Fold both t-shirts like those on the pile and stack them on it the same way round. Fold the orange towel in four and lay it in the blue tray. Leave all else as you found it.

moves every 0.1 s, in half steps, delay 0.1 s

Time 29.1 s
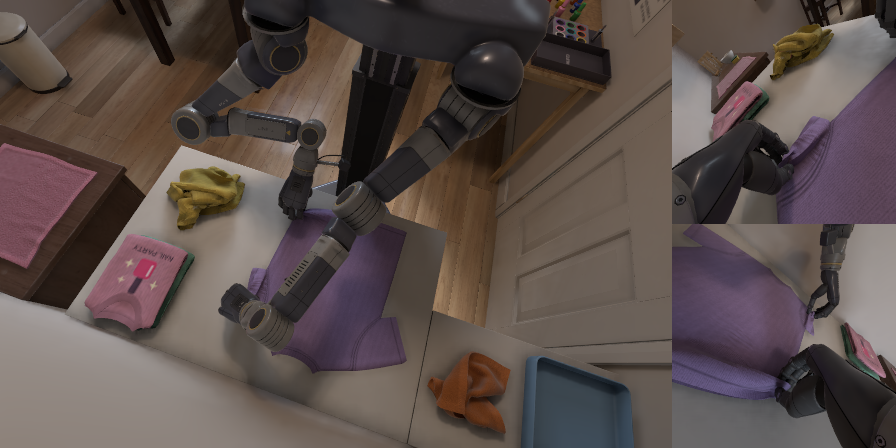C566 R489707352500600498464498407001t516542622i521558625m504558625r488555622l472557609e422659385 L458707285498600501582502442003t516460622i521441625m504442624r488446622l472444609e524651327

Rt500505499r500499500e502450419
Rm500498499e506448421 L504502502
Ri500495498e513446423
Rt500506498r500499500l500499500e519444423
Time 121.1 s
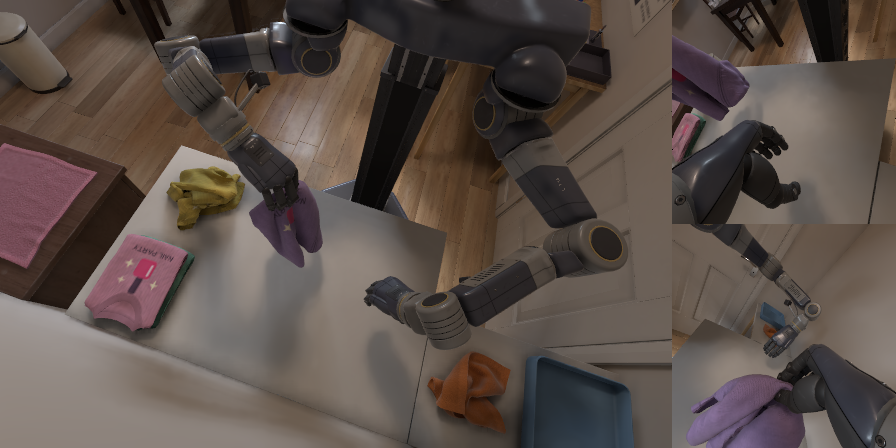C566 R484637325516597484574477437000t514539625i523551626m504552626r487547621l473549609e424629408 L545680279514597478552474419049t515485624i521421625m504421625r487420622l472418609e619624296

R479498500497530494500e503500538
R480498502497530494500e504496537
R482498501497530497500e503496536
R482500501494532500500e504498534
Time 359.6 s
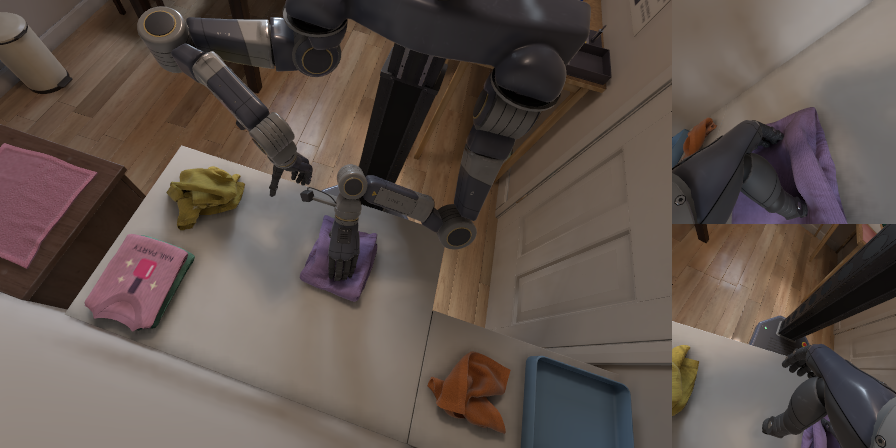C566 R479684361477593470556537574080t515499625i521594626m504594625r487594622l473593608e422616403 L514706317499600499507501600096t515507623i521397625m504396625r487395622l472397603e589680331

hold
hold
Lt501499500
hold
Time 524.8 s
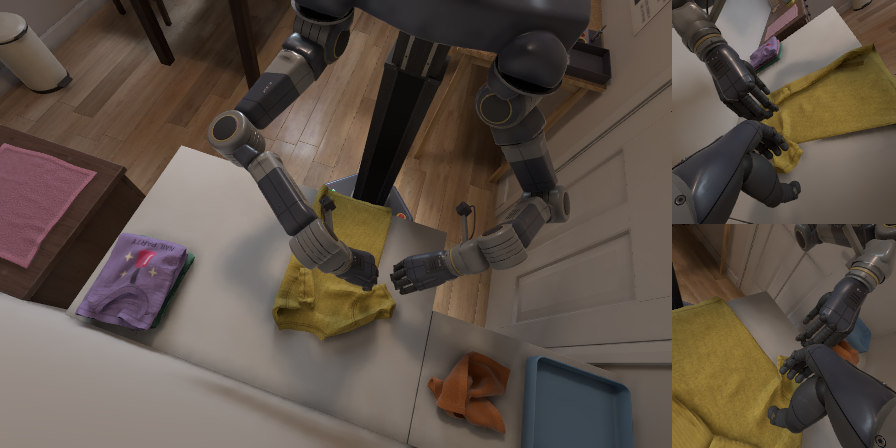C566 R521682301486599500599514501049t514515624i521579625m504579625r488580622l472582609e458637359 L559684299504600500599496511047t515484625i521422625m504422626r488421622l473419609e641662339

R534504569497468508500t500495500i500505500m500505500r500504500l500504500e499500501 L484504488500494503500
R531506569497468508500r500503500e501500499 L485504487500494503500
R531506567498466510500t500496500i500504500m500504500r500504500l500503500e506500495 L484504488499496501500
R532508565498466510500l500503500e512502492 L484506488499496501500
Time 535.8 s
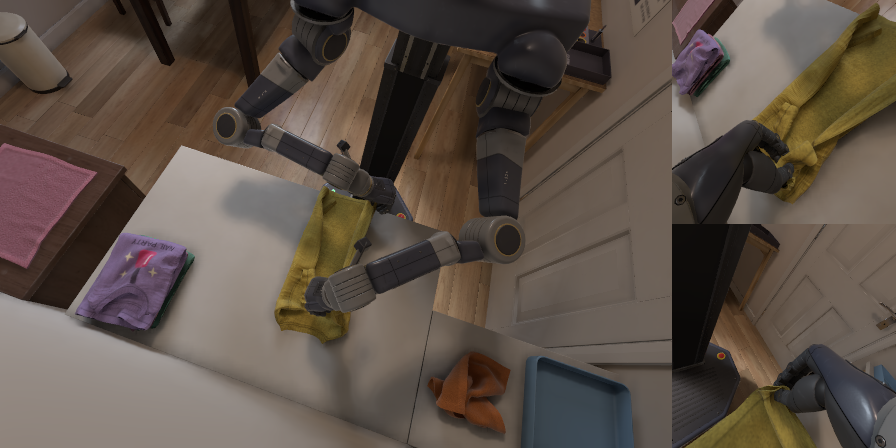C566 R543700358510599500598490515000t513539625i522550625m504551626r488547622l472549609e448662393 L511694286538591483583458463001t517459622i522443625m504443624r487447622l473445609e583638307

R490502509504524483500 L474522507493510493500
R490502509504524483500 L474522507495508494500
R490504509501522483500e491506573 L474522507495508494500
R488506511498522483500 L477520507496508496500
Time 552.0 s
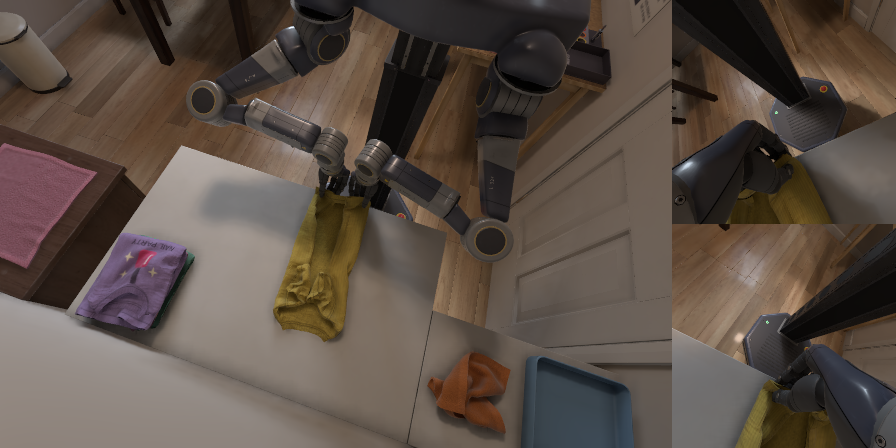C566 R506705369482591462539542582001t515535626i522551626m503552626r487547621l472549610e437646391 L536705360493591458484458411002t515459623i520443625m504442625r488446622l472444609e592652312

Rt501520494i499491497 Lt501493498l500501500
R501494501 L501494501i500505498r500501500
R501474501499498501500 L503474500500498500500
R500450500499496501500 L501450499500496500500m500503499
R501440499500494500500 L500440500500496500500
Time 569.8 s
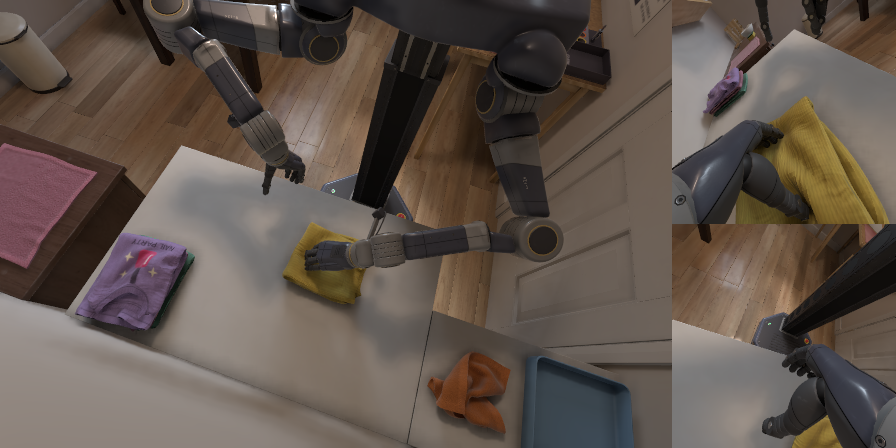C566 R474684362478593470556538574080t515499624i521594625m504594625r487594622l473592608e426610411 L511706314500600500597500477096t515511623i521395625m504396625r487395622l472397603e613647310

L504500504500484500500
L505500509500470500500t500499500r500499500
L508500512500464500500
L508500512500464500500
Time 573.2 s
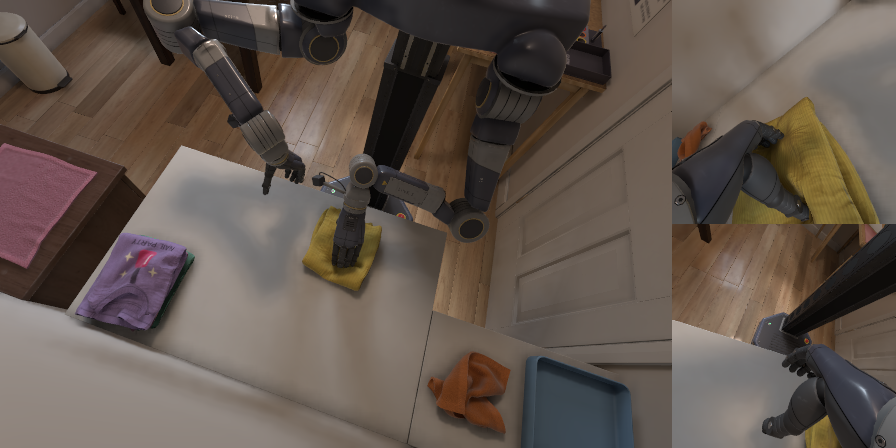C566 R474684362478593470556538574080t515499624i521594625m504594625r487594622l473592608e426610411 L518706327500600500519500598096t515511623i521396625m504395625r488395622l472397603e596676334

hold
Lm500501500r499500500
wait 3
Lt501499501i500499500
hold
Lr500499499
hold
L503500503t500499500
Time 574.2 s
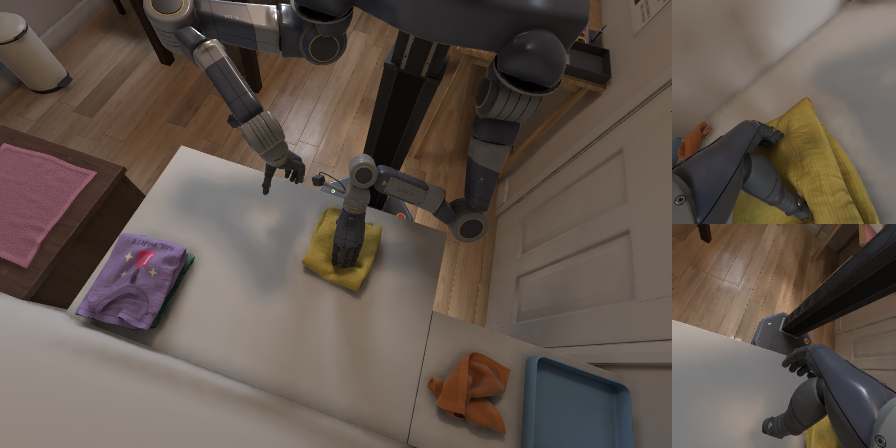C566 R474684362478593470556538574080t515499624i521594625m504594625r487594622l473592608e426610411 L518706327500600500519500598096t515510624i521396625m504396625r487395621l472397603e596676334

L506500513500498500500
L510500523500494500500
L514500530500494500500m499500501r500501500
L514500533500496500500
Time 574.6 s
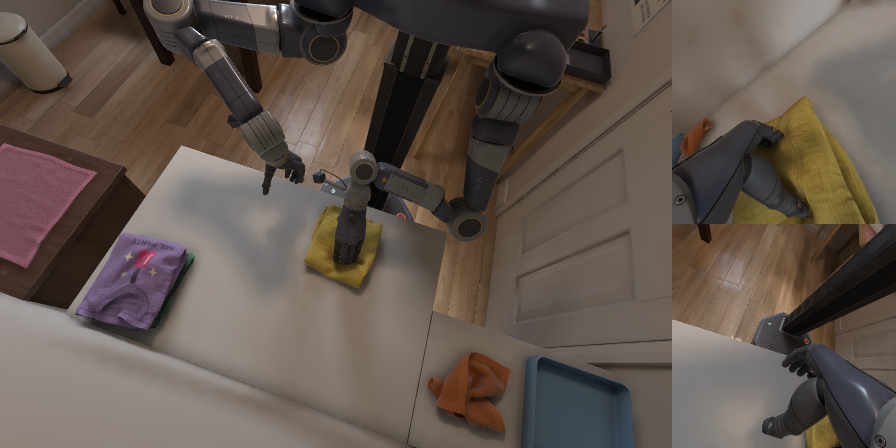C566 R474684362478593470556537574080t515499624i521594625m504594625r487594622l473592608e426610411 L519706331500600500517500599096t515509624i521396625m504395625r488394621l472397603e596678336

L513500532500494500500
L514500530500494500500t500501500
L514500530500494500500m500501500e497504508
L514500530500496500500r500500501
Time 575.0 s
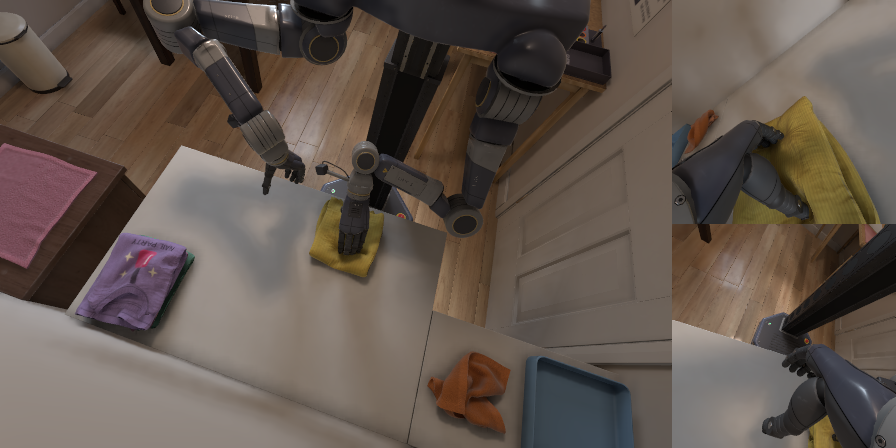C566 R474684362478593470556538574080t515499624i521594625m504594625r487594622l473592608e426610411 L522706337500600500512500599096t515510624i521396625m504395626r488395621l472397603e595679339

L514500530500496500500
L513500532500494500500t500500499
L513500532500494500500m501501499
L513500529501496501500r500501500e505524547
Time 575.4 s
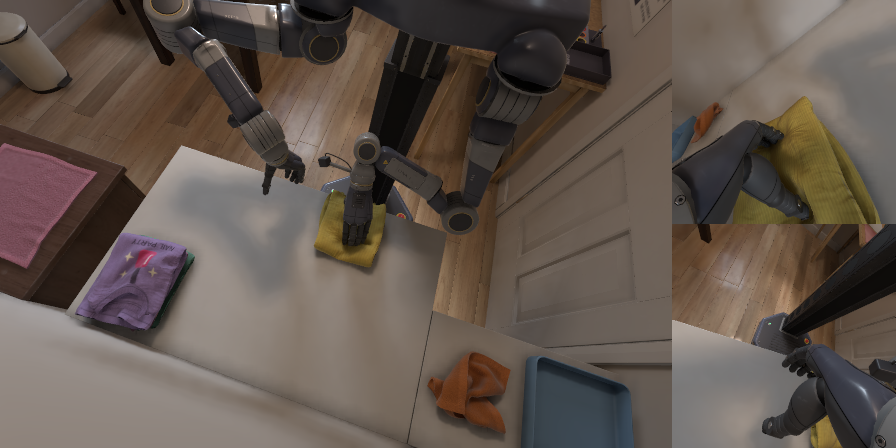C566 R474684362478593470556538574080t515499624i521594625m504594625r487594622l473592608e426610411 L524706344500600499509501600096t515510623i521396625m504396626r488395622l472397603e594681342

L509502519500496500500t500501500e509524551
L505500509500498500500
Lm500500501
hold
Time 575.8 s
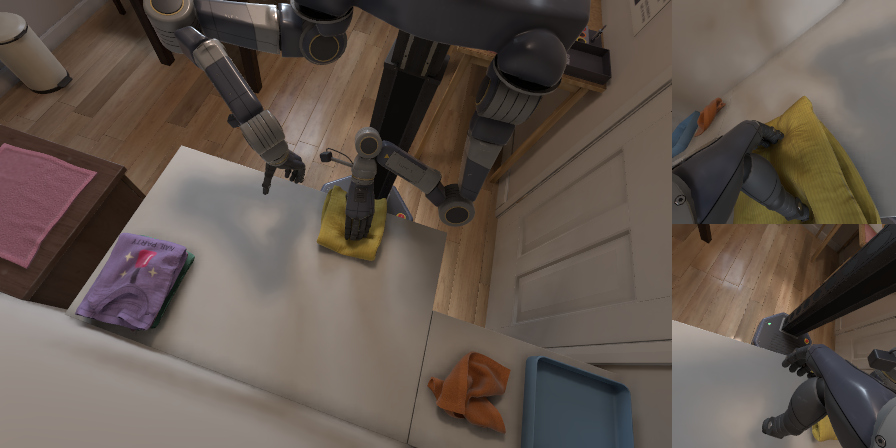C566 R474684362478593470556538574080t515499624i521594625m504594625r487594622l473592608e426610411 L525706346500600500507500600096t515511623i521396625m504396625r488395622l472397603e596684349

hold
Lm500499500
hold
Lr500500499
Lm499499499
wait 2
L501496499t500498501i500501500m500502500r500502501l500501501
L500474492500506500500t500499501e499510523
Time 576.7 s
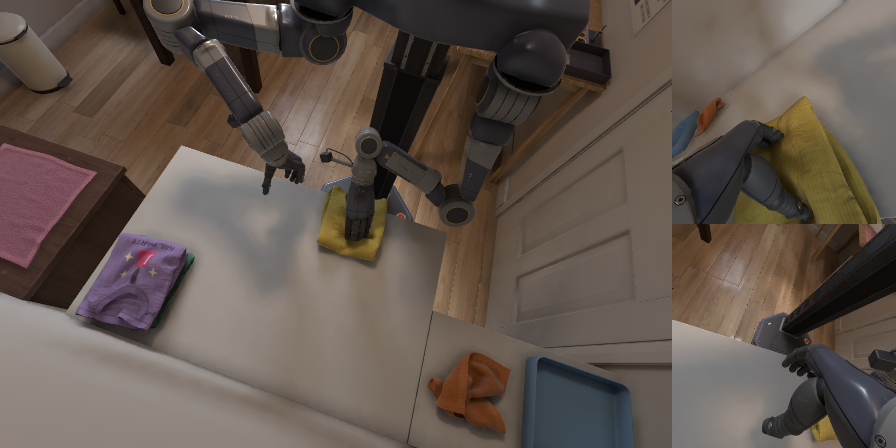C566 R474684362478593470556538574080t515499624i521594625m504594625r487594622l473592608e426610411 L525706346500600500507500600096t515511623i521397625m504396625r488395621l472397603e595684348

L499448484500510500500r500501501e495518551
L498442474500516500500t500499500i500498499r500501500e491516552
L494450449501524499500e497504514
L491460425503532500500t500498500i500497499m500502500r500501500l500501501e502494479
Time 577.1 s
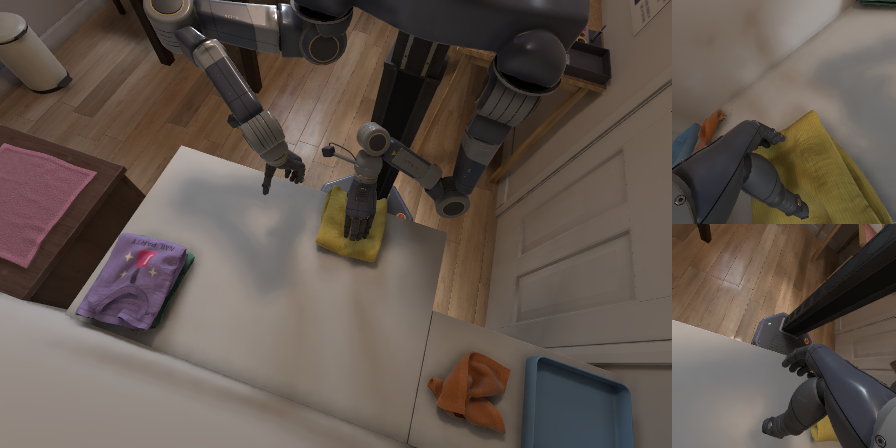C566 R474684362478593470556538574080t515499624i521594625m504594625r487594622l473592608e426610411 L524695340501600501520499598094t515509624i521402627m504397625r488397622l472398603e594686356

L490466412503536500500r500501500e509488462
L494474416501536499500t500498501r500502500l500502501e513486461
L503480435501536499500i501494498m500501500
L512484457503536500500i500498499
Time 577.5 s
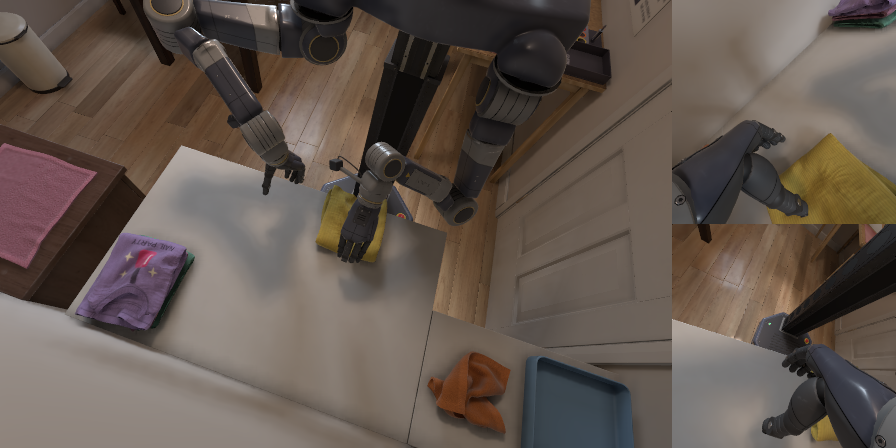C566 R474684362478593470556537574080t515499624i521594625m504594625r487594622l473592608e426610411 L523689322502600503545496589092t515507625i521402626m504399625r488399622l473401605e597684348

L521486475501536499500t500495501i500496499m500502501
L526490487500536497500t500501500i500495499
L529492490500536497500t500501499m500501500
L529492490501536499500t500497501i500499500m500502500r500501500
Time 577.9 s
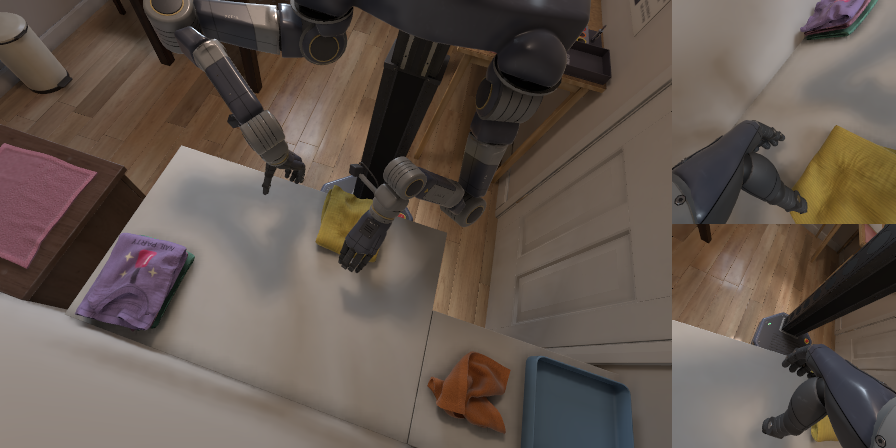C566 R474684362478593470556538574080t515499624i521594625m504594625r487594622l473592608e426610411 L528687318505600503568495573091t515506625i521399626m504401626r488399622l473402605e602684349

L530492489503536497500t500499500i500502500m501500500
L533492489502536496500l500499500
L533494489500536497500t500501500i500498500m500501500
L532494490500536497500t500496501i500499500m500502500r500501500
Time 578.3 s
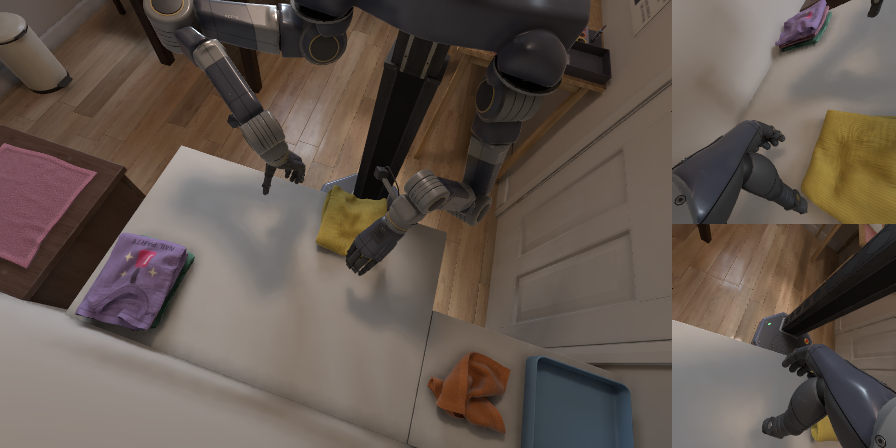C566 R474684362478593470556538574080t515499624i521594625m504594625r487594622l473592608e426610411 L534686315507600503585492552089t515505625i521400626m504401626r488400622l472401605e606684349

L530494489502536496500t500500499i500501500m499500500
L530496489502536496500t500499500
L527498489503536497500t500505499i500499500l500498499e521486475
L524496491503536497500t500501500i500499500m500501500r500501500l500501500
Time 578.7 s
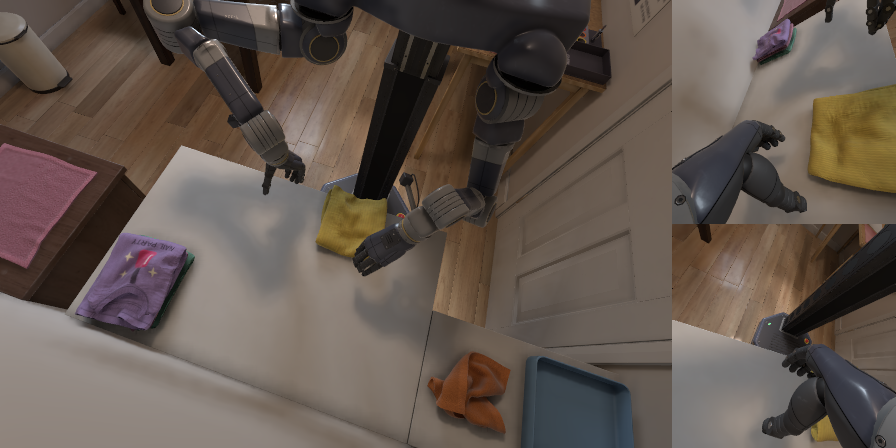C566 R474684362478593470556538574080t515499624i521594625m504594625r487594622l473592608e426610411 L540685312510599502596489527088t515505625i521400626m504402626r488401621l472400605e610682346

L523498493502536496500t500495501i500503501m500502500l500501501
L519498494502536496500t500498500i500503500m500501500l500500501
L516498496502536496500i501500500l500500501
L513498499499534496500t500504499i500497499l500499500
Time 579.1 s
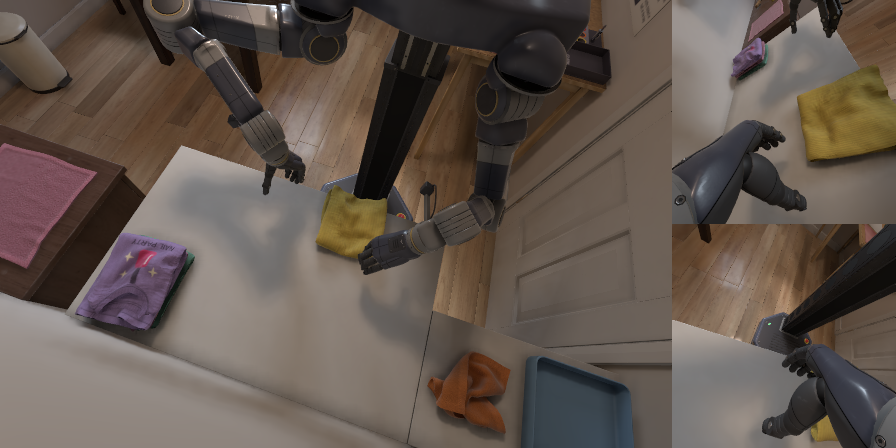C566 R474684362478593470556538574080t515499624i521594625m504594625r487594622l473592608e426610411 L545684311514599500599486499085t515503625i521402626m504403626r488402621l472401605e612678340

L514500503497534494500t500501500i500498500l500501500
L511500506497530494500t500495501i500502500m500502500e514482477
L507500505499518496500t500490502i500506501m500503500
Lt500490501
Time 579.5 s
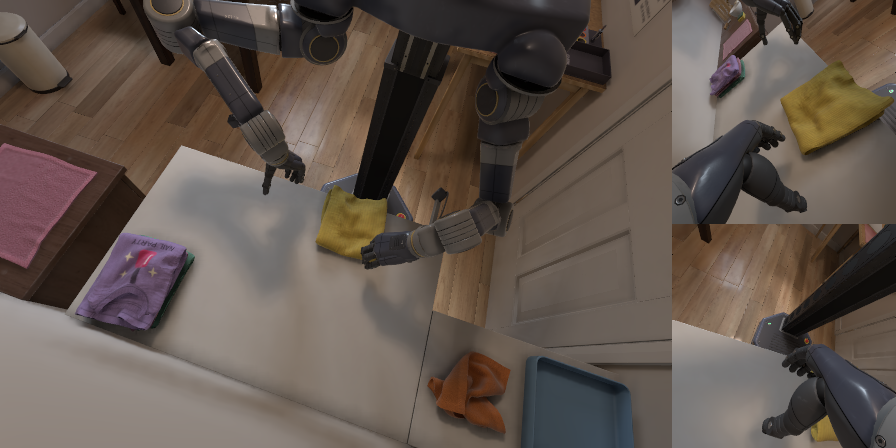C566 R474684362478593470556538574080t515499624i521594625m504594625r487594622l473592608e426610411 L547684311517598495596482479080t515500626i521404626m504405626r488402621l473405607e615675336

Lt500504499i500499499m500498500
Lt500505499i500497499m500498500
L503500503500504500500t500507498i500498499m500498500
L509500510497518497500e515486487
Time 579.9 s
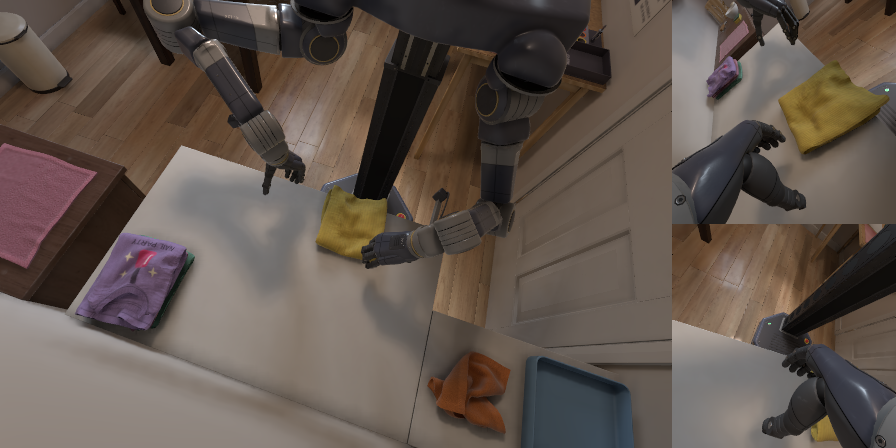C566 R474684362478593470556538574080t515499624i521594625m504594625r487594622l473592608e426610411 L547684311517598495596482478083t515501625i521403626m504403626r488402621l473405607e615675336

R507500505i500501500r500501500l499504498 L515500516495530494500e527476476
R519500512497498503500 L519500521495534494500e528472474
R532500520496496504500m500501500 L519500524496534493500t500501500e528472477
R537502523496494504500 L520500528496536493500e525470477
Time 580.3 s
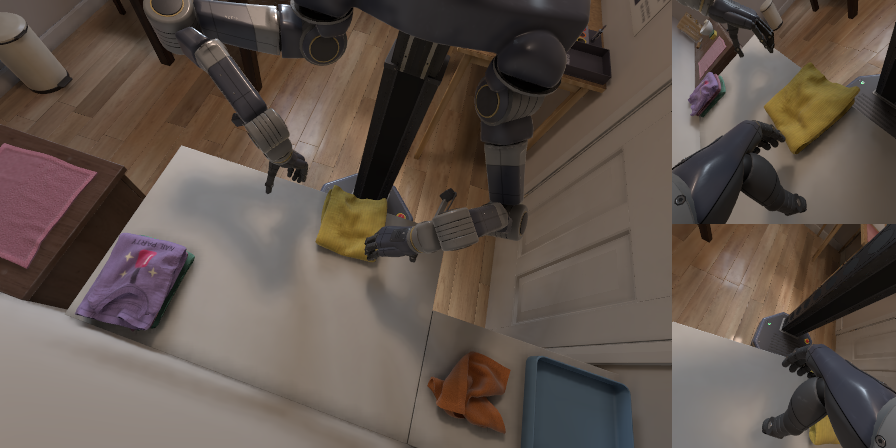C566 R478685364477592468554540574080t515499624i521595625m504594625r487595622l473592608e426610410 L550685315520597487587476456085t515503624i521403626m504403626r488402621l473405607e621670331

R537504523494494503500t500499500r500501500l499504498 L520502531497536494500e525468477
R537506523494494503500 L518502532497534494500e526468479
R537506523493494504500i500501500m500501500l499505498 L518502532496534493500e522466477
R537506520494494505500 L518502532496536493500e518464475
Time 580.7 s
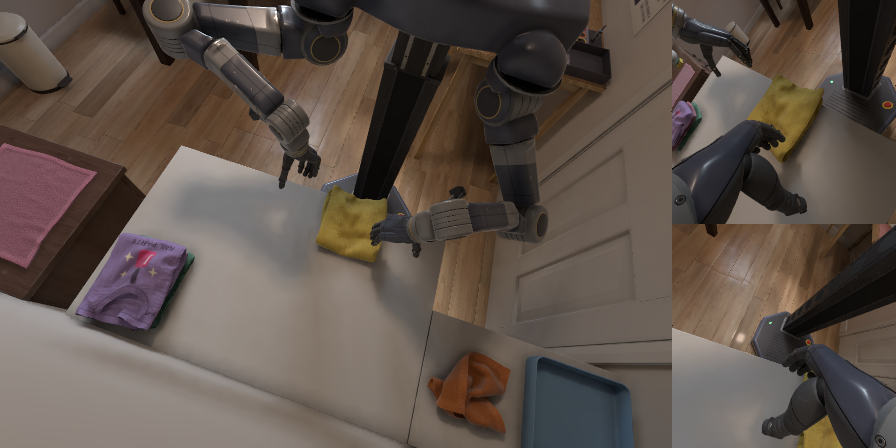C566 R485686368476590463549545575082t515498624i521595625m504595625r487596622l473593608e426610406 L554685321520596478571471436086t515504624i521403626m504403626r488402621l473405607e626663326

R539508519496494504500t500499500r500501500 L517502533496536493500e515462475
R537510517494494503500 L515502535496534493500e511458474
R537510517493494504500i500501500m500501500 L514502533495534494500e511458474
R539510516493492504500 L513504535492534497500e507458475
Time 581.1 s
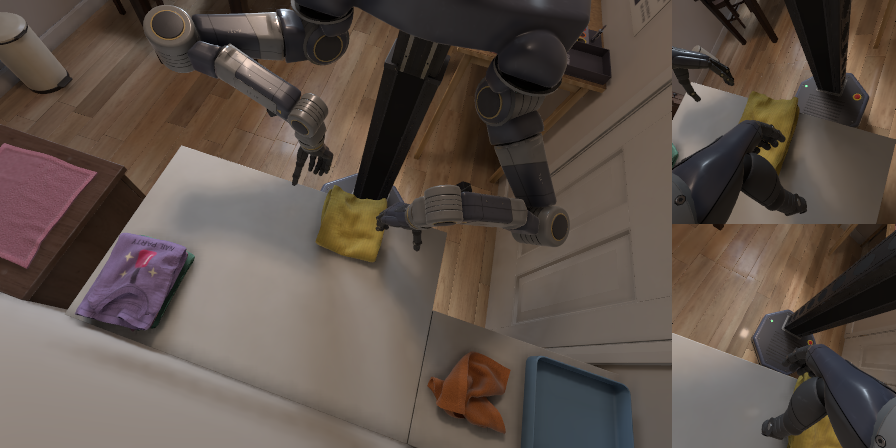C566 R493688372475587457545550575084t515497624i522596625m504596625r487597622l472596607e428613396 L557686328518594470549465421086t515504624i521403626m504403626r488402621l473405607e629654321

R540510515494492503500 L510506537490534498500e503462476
R539514513494494503500 L507508540489534497500e490476480
R538516512493494504500r500501500l500502499 L504510543489534497500
R536516510493494504500 L504510545487534498500
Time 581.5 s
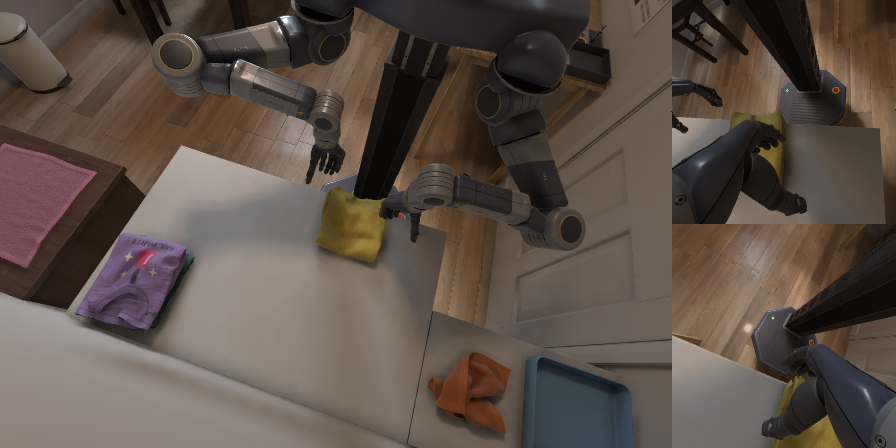C566 R502691374475584452539554574084t515497624i522596625m504597625r487597622l472596607e433618382 L558687336511590458526457414086t515504624i521403626m504403626r488402621l473405607e628648316

R536518510493494504500t500499500i499501500 L502512547487534498500
R536520510493494504500 L499514550489534497500
R535520509493494504500 L496518549490534498500
R534522507493494504500 L495520551489534499500
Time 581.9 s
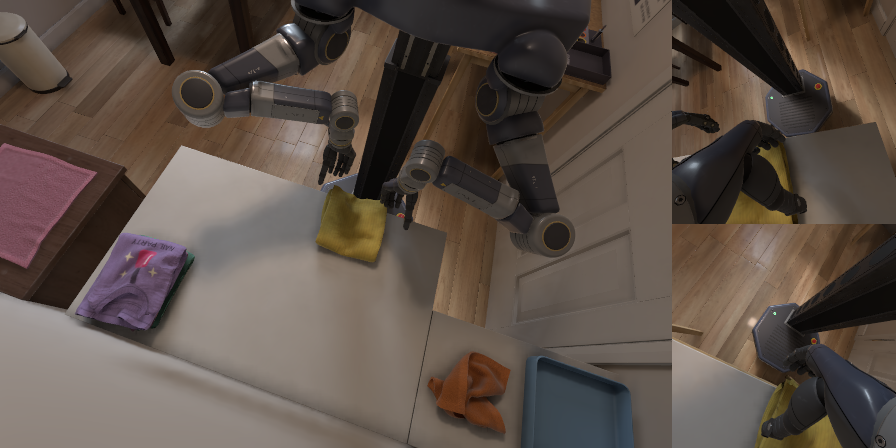C566 R509695376474580446534560573086t515496624i521598625m504597625r487597622l473596606e443626369 L558691346500586448503448414086t515504624i521403626m504403626r488402621l473405607e619648313

R535524506491494502500 L493522555487532498500
R534524504491496502500 L489530559484530501500
R530526503493496504500 L482540563481530503500
R530528500490496504500 L474550567480530505500
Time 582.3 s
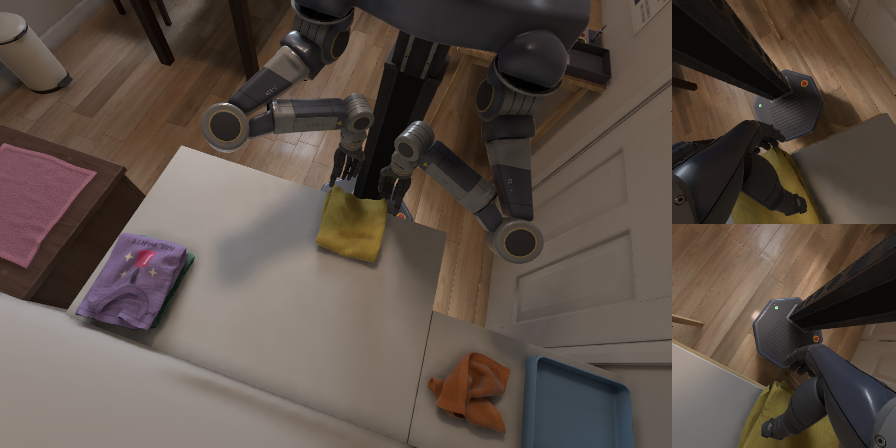C566 R516700376474576440530565570086t515496624i521598625m504597625r487597622l473596606e455635360 L554697358487579440483438423086t515504624i521403626m504403626r488402621l473405607e600652311

R525526501491496502500 L473550562483526505500
R515514502496498501500 L486530538490514504500
hold
L501500501
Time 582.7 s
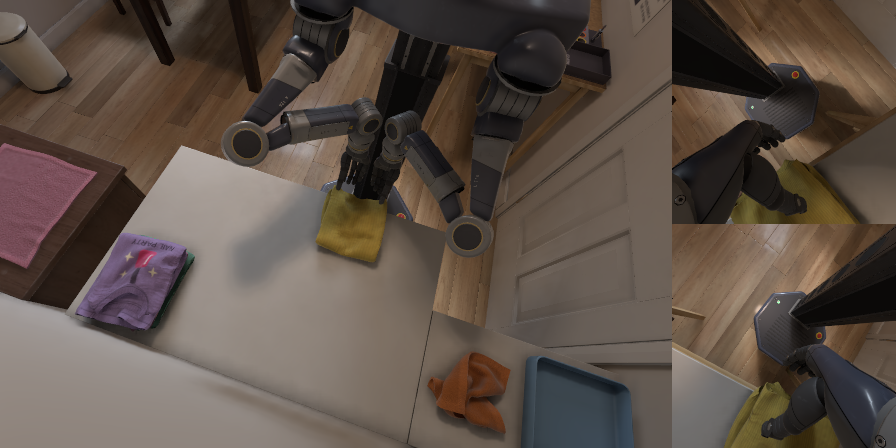C566 R520704376474573437528568568086t515496624i521598625m504597625r487597622l473596606e461639357 L550704366478573435476431431086t515504624i521403626m504403626r488402621l473405607e586656315

hold
R499510499499498501500 L499508499499500501500
R496538487491498502500 L491538490491498502500
R493554477486496505500t500495500i500505500m500506500r500506500l499506497 L484556479486496505500t500505500i500494500m500494500r500495500l499494497
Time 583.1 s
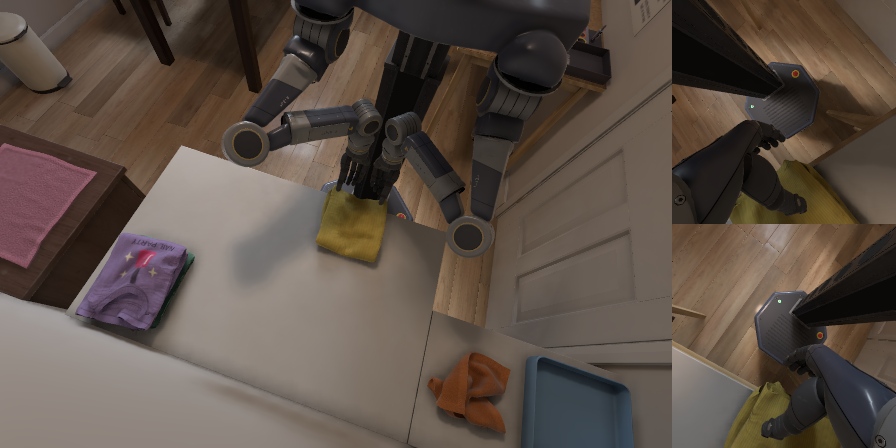C566 R519707374474571435527570566086t515496624i521598625m504597625r487597622l473596606e462640357 L549708364477571433477429433086t515504624i521403626m504403626r488402621l473405607e586656315

R490536471483498508500i500506500m500507500 L484536474484498506500t500506500
R487508468484500506500i500503500 L487506468484500506500l499494497
R486494467488500505500t500498500i500501500m500503500r500503499l500503498 L487492465487500504500t500502500i500499500m500497500r500497500l499494497
R487488468490500504500t500502500i500498500m501500500r500497500l500499500 L487488468491500502500t500498501i500501500m500499500r500503500l499497499
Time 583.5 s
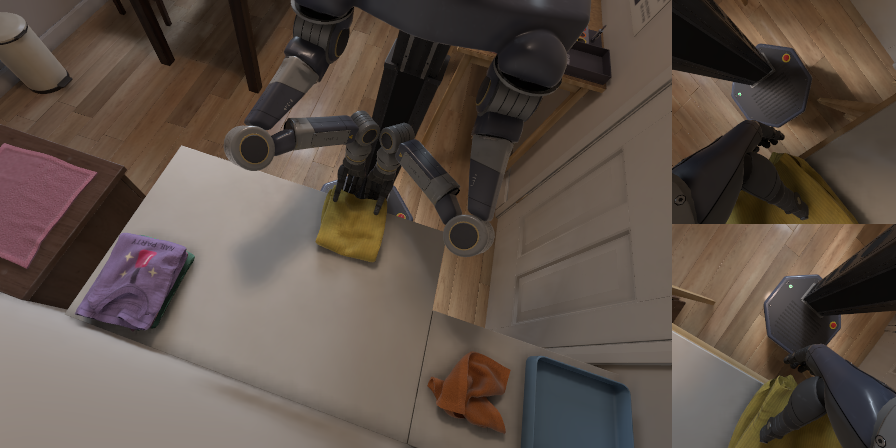C566 R517711367471562427522578558096t515490624i521603625m504604625r487604622l472601604e463639356 L546711357475562425481421441096t515510624i521398625m503397626r488396622l473402605e585655314

R491480478491500502500t500507502m500498500r500495500l500498501 L491482478493500501500t500493502m501502500r500506500l499500500
R496476490t500506501i500498500m500496500l500496502 L496476493494500503500t500495501i500504500m501504500r500504500l500504502
R500474503496500501500i501495499m500495500r500496500 L500474503494500503500t500496500i500505500m500510500r500505500l500502501
R504476510496500501500t500506499i501496499m500490500r500490500l500495502 L504476510t500493499i500509500m500509500r500510500l500506502
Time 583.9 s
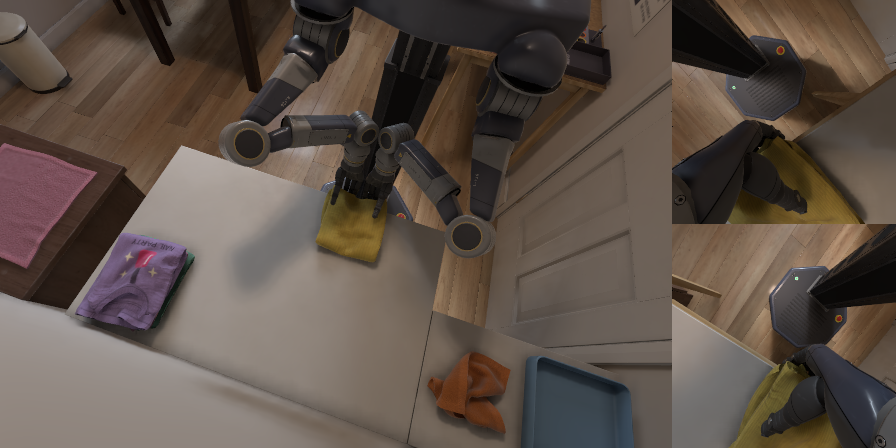C566 R515706364471558424522581554086t515497625i521596627m504600625r487598622l473595607e462636355 L545707354475558423482419445086t515504625i521402626m504402626r488402622l472403606e584653313

R506478513t500509499i500495498m500488500r500490500 L505478514t500491499i500510500m500511500r500510500l500504502
R506478513t500510500i500493499m500488500r500489500l500491502 L505478514t500490500i500511500m500511500r500508500l500508502
R505478514t500509500i500491500m500494500r500495500 L506478513t500499500i500499500m500500499l500503501e483496502
R505482512t500504500i500498500m500499500r500496500l500496500 L505482512t500494500i500502500m500501499r500505500l500505500e480490499
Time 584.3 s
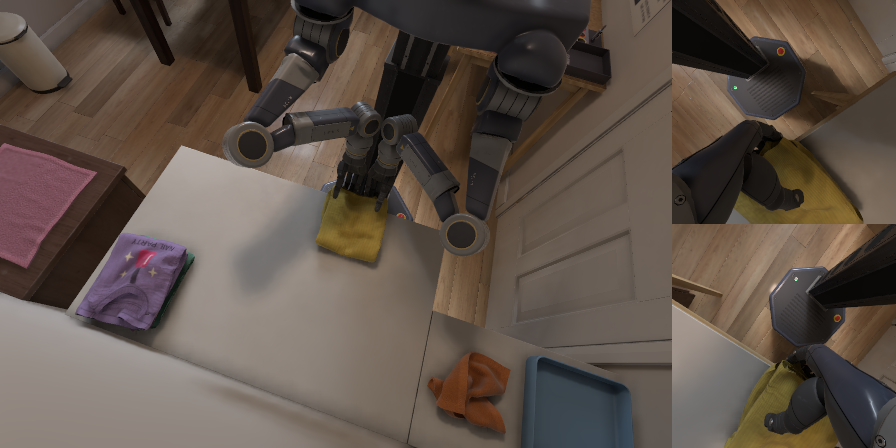C566 R516702366471558424521582554063t515508625i521586626m504586625r487586622l473586609e464637354 L546702357475558422482418445066t515494625i521413626m504413625r488413622l473413610e581653314

Rt500498500i500499500m500499500r500499500 Lt500497500i500503500m500504500l500501499
Rt500499500i500499500r500495500l500497500 Lt500497500i500503500m500505501l499499499
Rt500507500i500495500m500497500 Lt500497500i500504500m500504501l499497498
Rt500503500i500497500m500497500r500499500l500501500 L501498501t500494500i500502500m500500499r500503500l499500498
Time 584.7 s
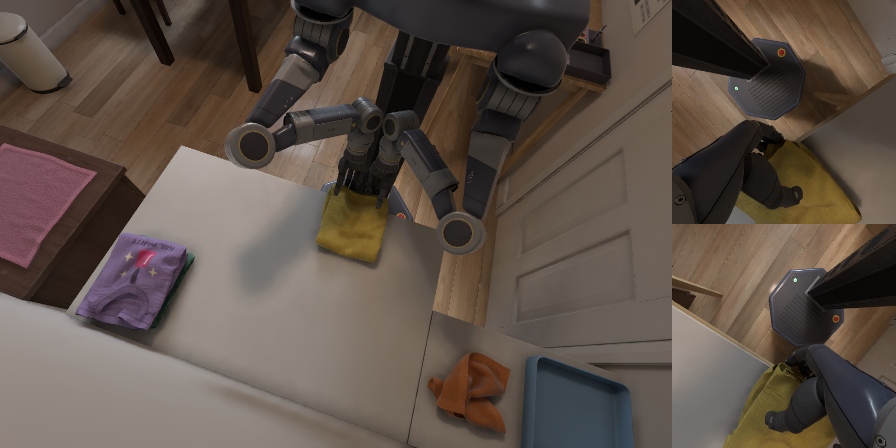C566 R517701367471558424521582554059t515510625i521584626m504585625r487581622l473583609e464637354 L546701357475558422482418445059t515490625i521415626m504416626r488416622l473418611e579652314

R500498503t500504500i500497500r500497500l500498500 Lt500499500i500501500m500501500r500501500l499498499
Rt500499500i500500499r500502500l500501500 Lt500497500i500502500m500503500r500505500l499502498
Ri500501500m500499500 Lt500501500i500501500m500501500r499499500l500498499
Ri500501500l500502500 Lt500501500
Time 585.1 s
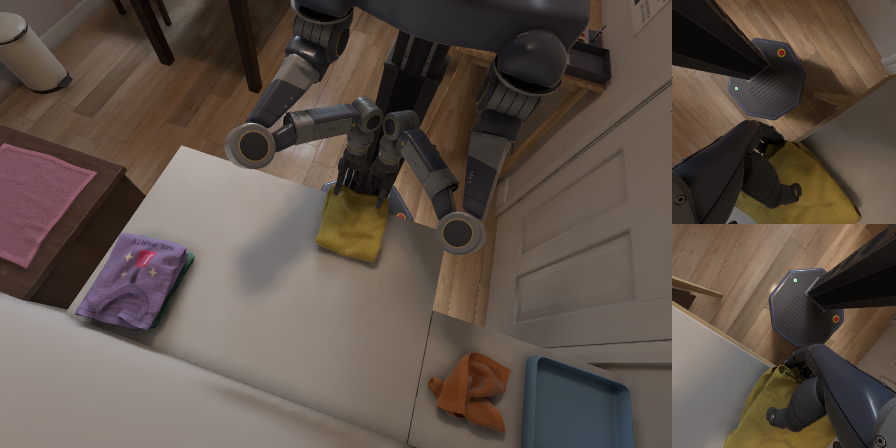C566 R516700367471558424521582554056t515512625i521583625m504583626r487582622l473584609e464637354 L546701357475558422482418445054t515487625i521418626m504418625r487419622l472417609e579652314

hold
Lr500499500
hold
Rt500503500i500497500m500496500r500497500l500497500 Lt500497500i500503500m500503500r500503500l500503500
R501500501i500498500m500499500r500494500l500494500 L500500503t500496500i500501500m500501500r500506500l500505500
Rt500502500i500498500m500498500r500498500l500498500 Lt500498500i500502500m500502500r500502500l500502500
Rt500505499i500497500m500498499r500495500l500495500 Lt500496500i500503500r500505500l500504500
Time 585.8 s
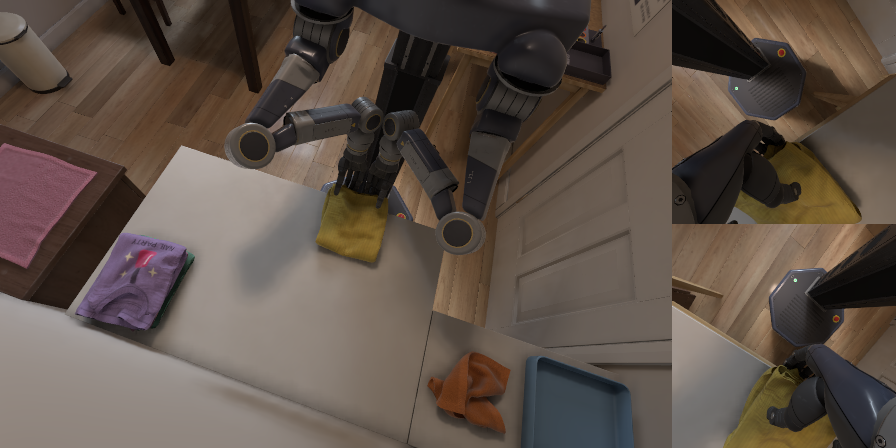C566 R517700367471558424521582554049t515515625i521580625m504580625r487578622l473580609e464637354 L546701358475558422482418445050t515485625i521420626m504420625r487422622l473420609e579653314

Rt500502500m500497500r500497500l500498500 Lt500498500i500502500m500502500r500503500l500503500
R503502503t500502500i500499500m500499500r500496500l500496500 L501502504m500501500r500504500l500504500
R503504503t500507499i500496500m500497500r500497500l500497500 L501504504t500493499i500505499m500503500r500503500l500503500
R501506504t500505500i500495500m500495500r500497500l500497500 L501506504t500495500i500506500m500505500r500503500l500503500
R501506504t500504500i500495500m500495500r500494500l500495500 L503506503t500496500i500505500m500508500r500505500l500505500
